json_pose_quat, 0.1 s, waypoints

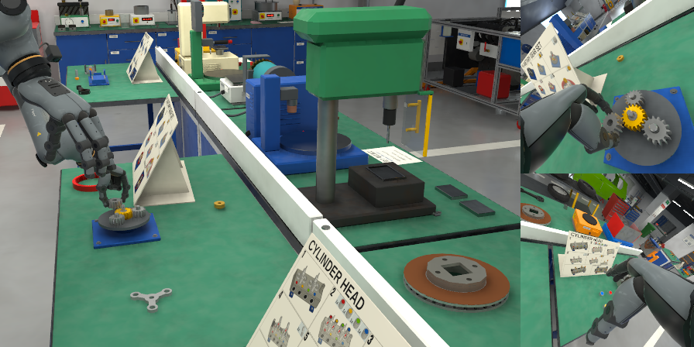R 480 -296 1255, 0 0 -100, 87 -50 0, 96, tips 17 -13 122, 29 106 123, 6 107 125, -18 107 121. L 367 387 906, 0 -1 -100, -65 -76 1, 21, tips 17 -20 123, 26 -71 125, 6 -45 64, -14 -43 56. Base. Camera 756 -1211 1559, 2 94 -34, 100 -2 -1
{"right": {"position": [0.480, -0.296, 1.255], "rotation": [0.002, 0.865, 0.501, -0.001], "gripper": 0.096, "thumb": [0.017, -0.013, 0.122], "index": [0.029, 0.106, 0.123], "middle": [0.006, 0.107, 0.125], "ring": [-0.018, 0.107, 0.121]}, "left": {"position": [0.367, 0.387, 0.906], "rotation": [0.004, 0.938, -0.348, 0.000], "gripper": 0.021, "thumb": [0.017, -0.020, 0.123], "index": [0.026, -0.071, 0.125], "middle": [0.006, -0.045, 0.064], "ring": [-0.014, -0.043, 0.056]}, "base": [0.000, 0.000, 0.000]}

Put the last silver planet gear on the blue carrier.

{"right": {"position": [0.480, -0.295, 1.255], "rotation": [0.002, 0.865, 0.502, -0.001]}, "left": {"position": [0.367, 0.387, 0.899], "rotation": [0.004, 0.937, -0.348, 0.001], "gripper": 0.006, "thumb": [0.020, -0.038, 0.119], "index": [0.024, -0.053, 0.119], "ring": [-0.013, -0.043, 0.056]}}
